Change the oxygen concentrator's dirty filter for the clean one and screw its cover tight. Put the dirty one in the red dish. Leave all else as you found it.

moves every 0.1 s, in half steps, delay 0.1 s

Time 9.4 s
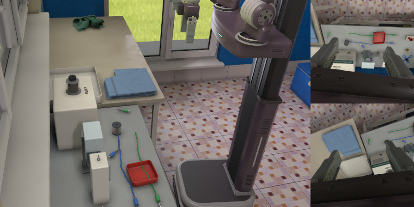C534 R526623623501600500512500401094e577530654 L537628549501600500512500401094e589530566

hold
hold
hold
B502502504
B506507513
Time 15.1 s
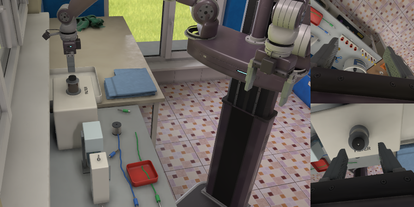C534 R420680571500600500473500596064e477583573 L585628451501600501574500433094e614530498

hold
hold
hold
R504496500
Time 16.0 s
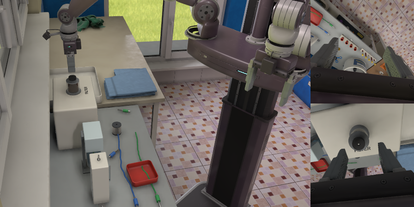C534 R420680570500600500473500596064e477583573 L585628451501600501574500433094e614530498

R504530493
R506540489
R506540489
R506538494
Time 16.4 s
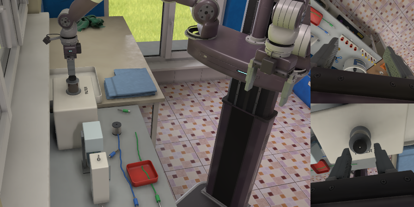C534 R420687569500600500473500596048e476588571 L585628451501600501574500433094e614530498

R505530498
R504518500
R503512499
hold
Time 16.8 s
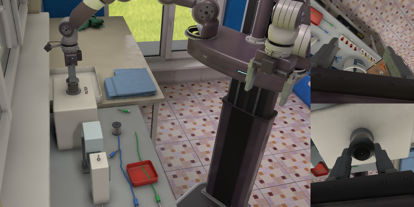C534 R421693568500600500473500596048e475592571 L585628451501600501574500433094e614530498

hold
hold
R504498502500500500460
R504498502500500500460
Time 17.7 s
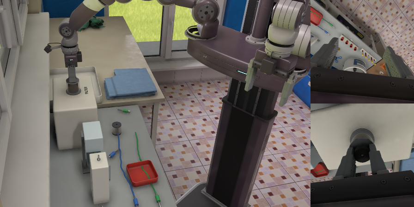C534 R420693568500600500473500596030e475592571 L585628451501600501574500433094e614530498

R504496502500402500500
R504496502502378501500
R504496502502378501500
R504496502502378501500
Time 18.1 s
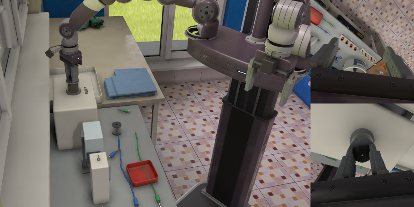C534 R421693568500600499414500551030e475592571 L585628451501600501574500433094e614530498

R503496504502376501500
R501496503502376501500
R501496503502376501500
R501496503502376501500
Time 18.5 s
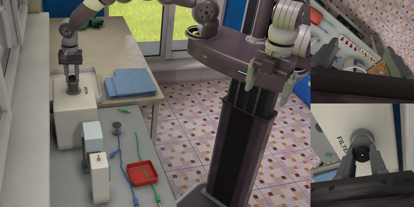C534 R421693568500600499406500466030e475592571 L585628451501600501574500433094e614530498

R501496503502376501500
R501496503502376501500
R501496503502378501500
R501496503502378501500
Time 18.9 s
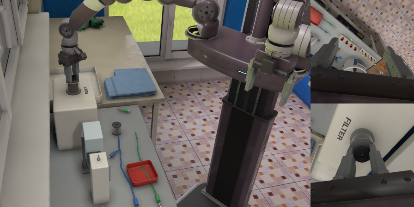C534 R421693568501600499466500406030e475593572 L585628451501600501574500433094e614530498

R499496502501376503500
R499496502501376503500
R499496502501376503500
R500496500502378501500
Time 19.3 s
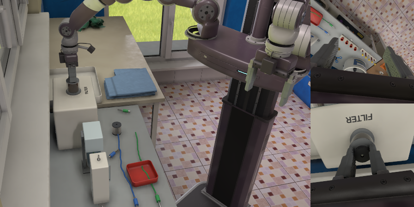C534 R421693568501600499552499414030e475593572 L585628451501600501574500433094e614530498

R500496500502378501500
R500496500501378503500
R500496500501378503500
R500496500501378503500
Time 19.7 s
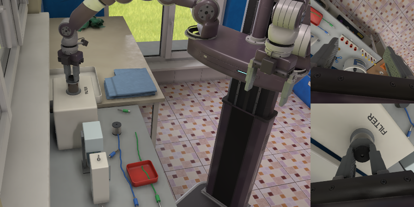C534 R421693568501600500599499485030e475593571 L585628451501600501574500433094e614530498

R502496501501378503500
R502496501501378503500
R502496501501378503500
R502496501501378503500
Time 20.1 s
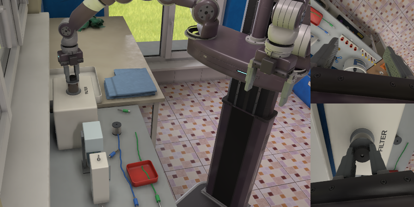C534 R421693568501600500574499567030e475593571 L585628451501600501574500433094e614530498

R503496499502384501500
R503496499500416500500
R502496501500454500511
R502496501500482500500
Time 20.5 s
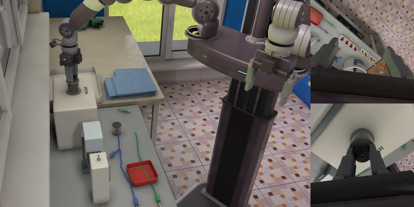C534 R420693568500600500522500598041e475593571 L585628451501600501574500433094e614530498

hold
hold
R504498500
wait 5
R504498500
hold
R504496500
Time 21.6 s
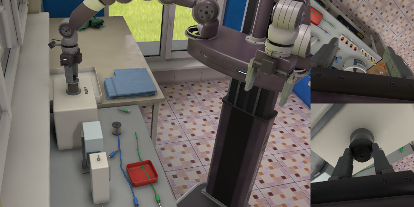C534 R421693568501600500520500598041e475592571 L585628451501600501574500433094e614530498

hold
hold
R503498499499548502500
R502498501499598502500
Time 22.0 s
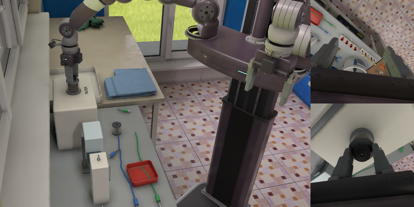C534 R421693568500600500532500595041e475592571 L585628451501600501574500433094e614530498

R502496501500622500500
R502496501500624500500
R504498500500624500500
R504498500499624502500
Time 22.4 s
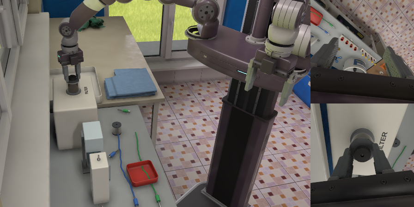C534 R421693569500600500594500535041e475592571 L585628451501600501574500433094e614530498

R503496499499624502500
R503496499500622500500
R503498499498622499500
R503498499499624502500
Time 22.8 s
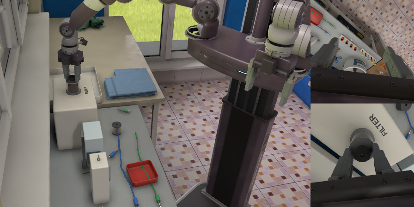C534 R421693568500600500587500450041e476592571 L585628451501600501574500433094e614530498

R504498502499624502500
R504496502500624500500
R504496500498624499500
R503498499497622501500
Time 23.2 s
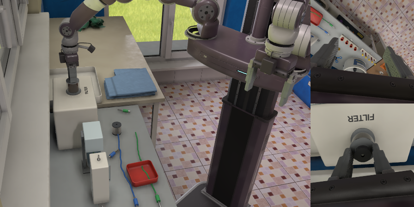C534 R421693568500600500515500401041e476592571 L585628451501600501574500433094e614530498

R503498499499622502500
R502498501500624500500
R503496499500624500500
R503496499499624502500e496494500 Le502500501
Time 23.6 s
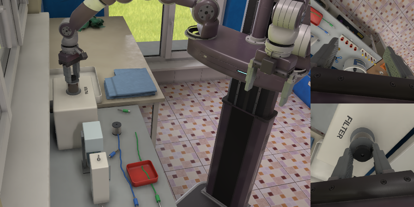C534 R421693568500600500432500426041e476593571 L585628451501600501574500433094e614530498

R504496500499624502500
R504498502499624502500
R502498501499622502500
R503498499499622502500
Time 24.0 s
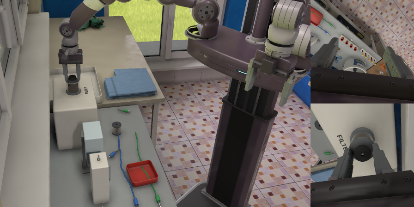C534 R421693569500600500400500506041e475592571 L585628451501600501574500433094e614530498

R503496499497624501500
R503496499497624501500
R504498502500624500500
R504498502500614500484
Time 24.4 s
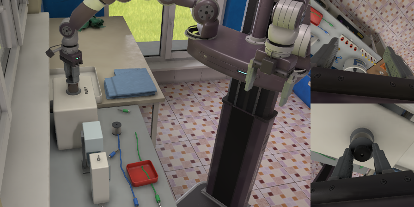C534 R421693569500600500442500582041e475592571 L585628451501600501574500433094e614530498

R503498499500574500500
hold
hold
hold
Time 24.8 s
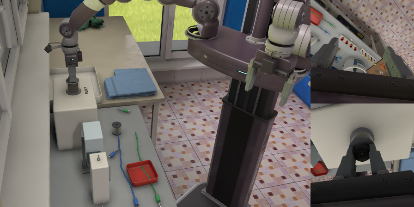C534 R421693568501600500472500596030e475592571 L585628451501600501574500433094e614530498

R502496501501500503494
hold
R502496501500500500500
hold
hold
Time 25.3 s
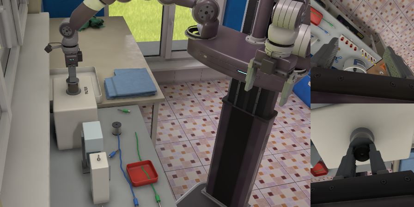C534 R421693568500600500472500596030e475592571 L585628451501600501574500433094e614530498

R502496501500450500500
R502496501500402500500
R502496501500380500500
R502496501502380501500
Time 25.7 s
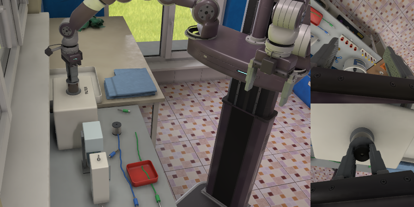C534 R421693569500600500425500567030e475592571 L585628451501600501574500433094e614530498

R503496499502378501500
R503496499500378500500
R503496499500378500500
R503496499500378500500
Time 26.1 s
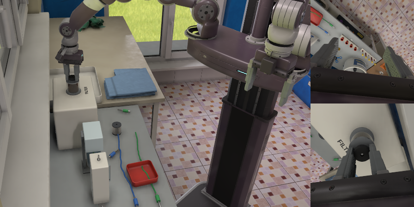C534 R421693569500600500401500485030e475592571 L585628451501600501574500433094e614530498

R504496500502378501500
R504496500502378501500
R504496500501378498500
R504496500501378498500
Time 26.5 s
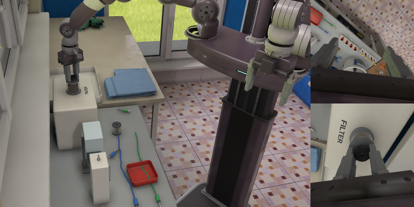C534 R420693568500600500448499414030e475592571 L585628451501600501574500433094e614530498

R504496500503378499500
R506496501503380499500
R506496501502378501500
R506496501502378501500
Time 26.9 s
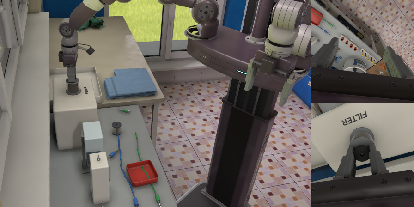C534 R420693568500600499533499405030e475592571 L585628451501600501574500433094e614530498

R505496503503378499500
R505496503503378499500
R505496503503378499500
R505496503502378501500
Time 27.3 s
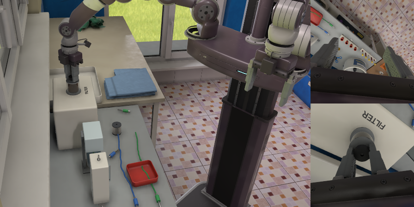C534 R421693568500600500594499465030e475592571 L585628451501600501574500433094e615530498

R505496503502378501500
R503496504502378501500
R503496504502378501500
R503498504502378501500
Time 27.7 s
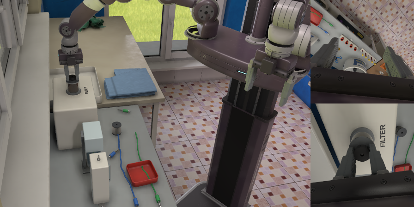C534 R421693568500600500587500550030e475592571 L585628451501600501574500433094e615530498

R503498504502380501500
R503496504502386501500
R501498503502416501500
R501498503502454501512
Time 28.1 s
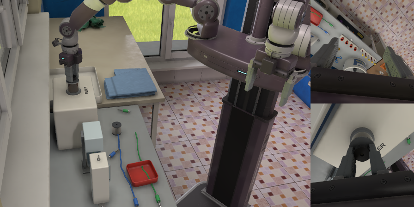C534 R421693568500600499528500596030e476592571 L585628451501600501574500433094e614530498

R501498503502482501500
hold
hold
hold
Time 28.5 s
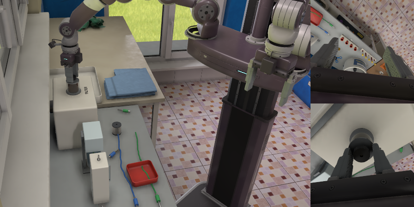C534 R421693569500600500520500598042e475592571 L585628451501600501574500433094e614530498

hold
R504496500
hold
hold
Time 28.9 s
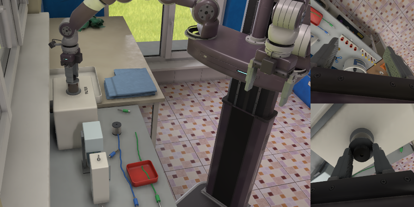C534 R421693569500600500520500598042e475592571 L585628451501600501574500433094e614530498

R503496499500548500500
R503496499500598500500
R503498499499622502500
R502498501499624502500
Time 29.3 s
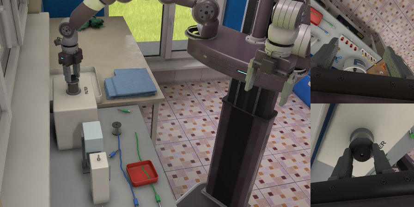C534 R421693568500600500569500572042e476592571 L585628451501600501574500433094e614530498

R502498501499624502500
R503496499500624500500
R504496500498622499500
R504496500497622501500
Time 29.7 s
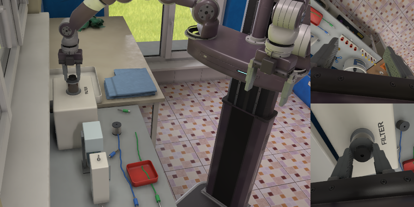C534 R421693568500600500600500492042e476592571 L585628451501600501574500433094e614530498

R504498500499624502500
R503498499500624500500
R502498501500624500500
R502498501500624500500
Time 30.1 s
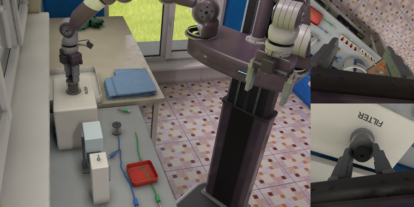C534 R421693568500600500556500417042e476592571 L585628451501600501574500433094e614530498

R503498499499622502500
R503496499497622501500
R504496500497624501500
R504496502500624500500
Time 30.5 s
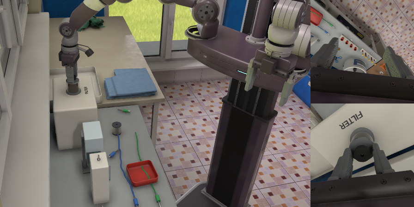C534 R421693568500600500471500404042e476592571 L585628451501600501574500433094e614530498

R504498500500624500500
R503498499499624502500
R503498499499622502500e496494500 Le500502500
R502496501499622502500
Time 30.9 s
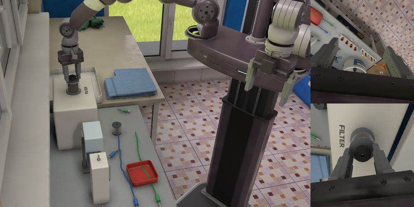C534 R421693568500600500407500462042e475592571 L585628451501600501574500433094e614530498

R502498501499624502500
R503496499499624502500
R504498500498624499500
R504496500497622501500
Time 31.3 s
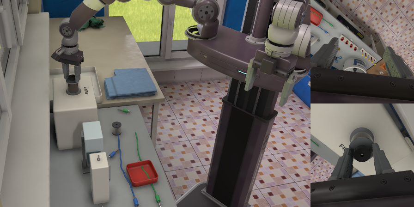C534 R421693568500600500413500549042e475592571 L585628451501600501574500433094e615530498

R502498501499622502500
R502496501500616500484
R503498499500576500500
hold
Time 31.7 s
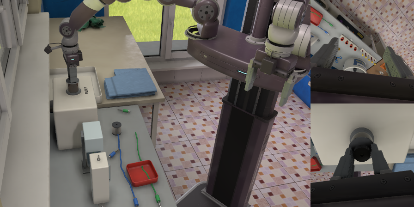C534 R421693568501600500470500595029e475592571 L585628451501600501574500433094e615530498

hold
hold
R502498501500500500496
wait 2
R502496501502450501500
R502496501502402501500
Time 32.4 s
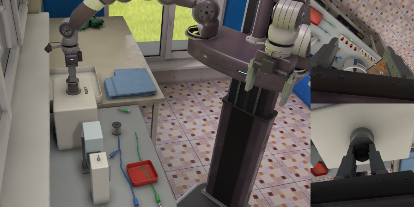C534 R421693568500600500469500595029e475592571 L585628451501600501574500433094e614530498

R502496501500380500500
R502496501500378500500
R503496499502378501500
R503496499502380501500
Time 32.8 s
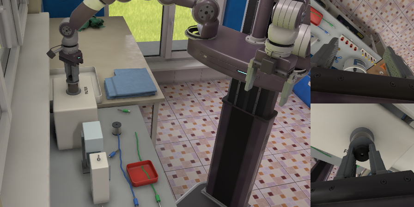C534 R421693569500600500408500539029e475592571 L585628451501600501574500433094e614530498

R503496499500378500500
R503496499500378500500
R504496500500378500500
R504498500503378499500
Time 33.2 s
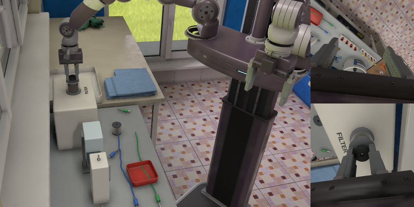C534 R420693569500600500411500454029e475591571 L585628451501600501574500433094e614530498

R504498500503378499500
R504496500503378499500
R504496500501378498500
R506496501501378498500
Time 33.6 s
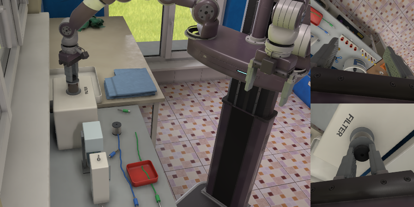C534 R420693568500600500479500402029e475592571 L585628451501600501574500433094e615530498

R506496501503378499500
R506496501502378501500
R506496501502378501500
R505498503503380499500
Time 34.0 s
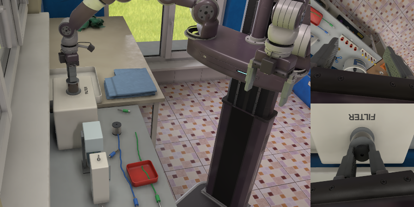C534 R420693568500600499562500421029e475591571 L585628451501600501574500433094e615530498

R505498503503380499500
R505498503502378501500
R505498503502378501500
R504496502502378501500
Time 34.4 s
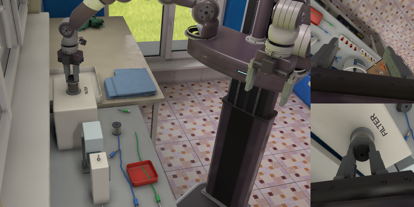C534 R421693568500600499600500497029e475592571 L585628451501600501574500433094e615530498

R504498502502378501500
R503498504502378501500
R503498504502378501500
R503498504502384501500
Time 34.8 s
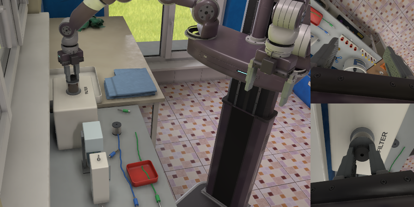C534 R421693568500600499566500575029e475592571 L585628451501600501574500433094e615530498

R501498503502418501500
R502498501502456501513
R502498501502482501500
R502498501502494501500
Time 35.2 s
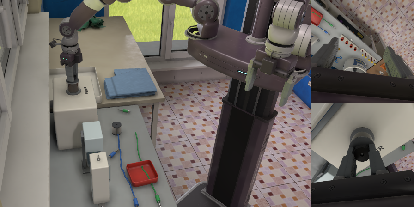C534 R421693568500600499521500598041e475592571 L585628451501600501574500433094e615530498

hold
hold
hold
R504496502500550500500
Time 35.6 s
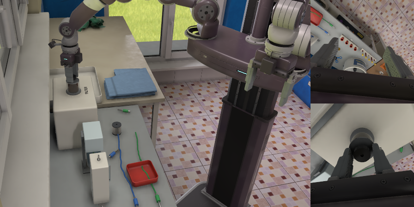C534 R421693568500600500520500598042e475592571 L585628451501600501574500433094e614530498

R504496502500600500500
R502498501499622502500
R503498499499622502500
R503496499500622500500
